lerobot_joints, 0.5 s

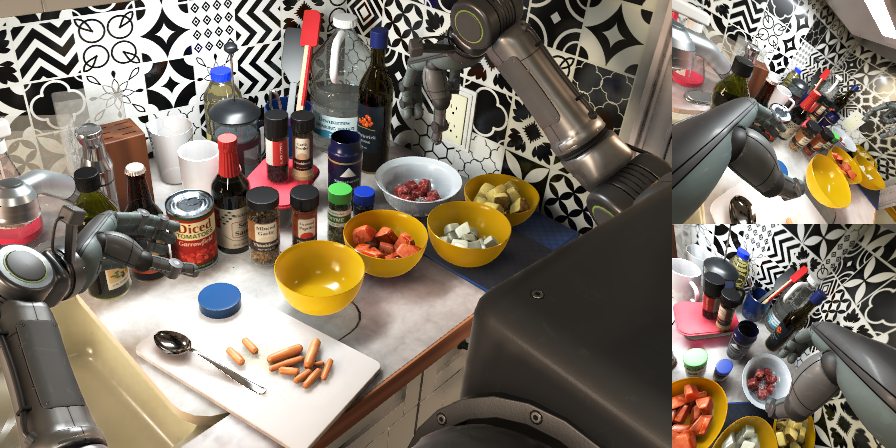R joints 39 33 97 19 -101 28, 737 -427 206, 0 0 -100, 94 -34 0, 72, tips 18 11 148, 29 101 149, 8 101 149, -12 48 79, -25 46 71. L joints 39 8 70 68 -68 17, 754 26 143, -25 -87 -43, -97 25 5, 86, tips 18 -4 148, 25 -108 149, 5 -107 149, -15 -108 145, -33 -110 129. Torso joints 863. Camera 1 367 759, 63 -52 -58, -63 -78 2
{"right_j1.pos": 38.9, "right_j2.pos": 33.4, "right_j3.pos": 96.9, "right_j4.pos": 18.7, "right_j5.pos": -100.7, "right_j6.pos": 28.4, "right_grip.pos": 63, "right_thumb_x.pos": 17.7, "right_thumb_y.pos": 10.7, "right_thumb_z.pos": 147.6, "right_index_x.pos": 28.5, "right_index_y.pos": 100.9, "right_index_z.pos": 149.1, "right_middle_x.pos": 7.5, "right_middle_y.pos": 100.8, "right_middle_z.pos": 149.3, "right_ring_x.pos": -11.8, "right_ring_y.pos": 48.0, "right_ring_z.pos": 78.5, "right_little_x.pos": -25.4, "right_little_y.pos": 46.1, "right_little_z.pos": 70.8, "left_j1.pos": 39.0, "left_j2.pos": 8.5, "left_j3.pos": 69.7, "left_j4.pos": 68.0, "left_j5.pos": -67.7, "left_j6.pos": 16.6, "left_grip.pos": 75, "left_thumb_x.pos": 17.9, "left_thumb_y.pos": -3.8, "left_thumb_z.pos": 148.2, "left_index_x.pos": 25.3, "left_index_y.pos": -107.7, "left_index_z.pos": 149.3, "left_middle_x.pos": 4.9, "left_middle_y.pos": -107.3, "left_middle_z.pos": 149.2, "left_ring_x.pos": -14.7, "left_ring_y.pos": -107.8, "left_ring_z.pos": 144.7, "left_little_x.pos": -32.7, "left_little_y.pos": -110.1, "left_little_z.pos": 128.5, "t1.pos": 863.0}

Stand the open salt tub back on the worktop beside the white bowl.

{"done": true}
